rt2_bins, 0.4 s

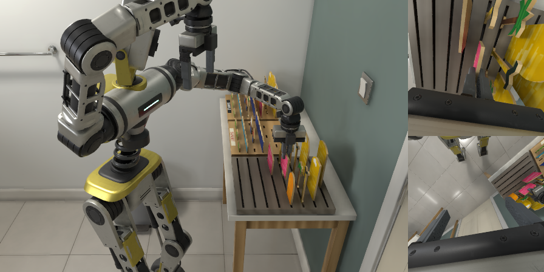R 279 1 558, 0 0 -100, 0 100 0, 110. L 448 353 137, 0 0 -100, 88 47 0, 5. Base. Camera 711 -758 927, -41 74 -54, 88 48 -1

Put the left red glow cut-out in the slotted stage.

0 128 128 128 128 128 128 0 89 169 160 128 128 128 255 128 128 128
